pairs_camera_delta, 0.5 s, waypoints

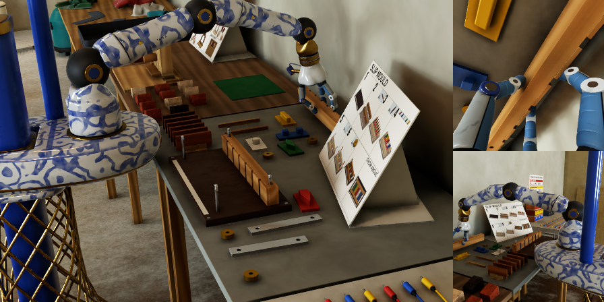R 283 -132 2226, 23 88 42, 95 -29 9, 57, tips 0 -13 147, 39 29 147, -40 29 147. Base. Camera 1638, -7 -93 -37

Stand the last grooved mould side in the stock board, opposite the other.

position x=-78 y=-16 z=-100 rotation rx=+0.0 ry=-1.0 rz=-0.2 grip=-15 thumb thumb_x=+0 thumb_y=+13 thumb_z=-6 index index_x=-1 index_y=-7 index_z=+0 middle middle_x=+1 middle_y=-7 middle_z=+0 | base forward=+0 left=+0 turn_left=+0.0
